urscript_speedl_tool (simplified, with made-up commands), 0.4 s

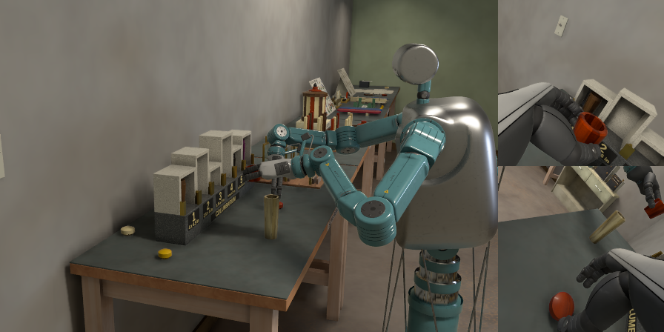R 111 563 1817, -1 100 0, -14 0 -99, 60, tips 15 9 124, 21 84 126, 4 85 125. L 20 409 1525, -55 38 75, 81 0 59, 38, tips 16 -19 124, 21 -74 126, 4 -71 125. Base. Camera 612, 0 25 97, 100 -1 0

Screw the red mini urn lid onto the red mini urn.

right: speedl(in_tool([0.000, 0.000, 0.010, 0.00, 0.01, -0.01]), a=5)
right: rq_move(110)
right: set_thumb([0.000, 0.011, 0.000])
right: set_index([0.000, -0.010, 0.000])
right: set_middle([0.000, -0.012, 0.000])
left: speedl(in_tool([0.000, 0.000, 0.000, 0.00, 0.00, 0.00]), a=5)
left: rq_move(194)
left: set_thumb([0.000, 0.000, 0.000])
left: set_index([0.000, 0.000, 0.000])
left: set_middle([0.000, 0.000, 0.000])
set_base([0.000, 0.000, 0.000])
